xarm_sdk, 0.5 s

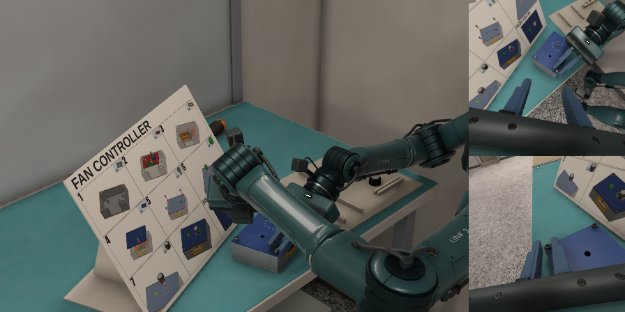R 454 164 905, 28 83 -47, 95 -32 0, 16. L 463 276 1048, 20 -60 -77, -95 -32 0, 50. Base. Camera -11 1272 1783, 39 -78 -49, -90 -44 -2
right.set_servo_cartesian([454.4, 163.6, 905.5, -179.7, -61.8, 70.8])
right.set_gripper_position(122)
left.set_servo_cartesian([462.5, 275.8, 1047.6, 179.8, -39.6, -71.1])
left.set_gripper_position(389)
base.move(0.0, 0.0, 0.0)

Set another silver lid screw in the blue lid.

right.set_servo_cartesian([455.3, 162.8, 936.1, -179.0, -61.9, 69.2])
left.set_servo_cartesian([462.5, 276.0, 1047.5, 179.8, -39.6, -71.1])
base.move(-0.2, 0.1, 0.0)
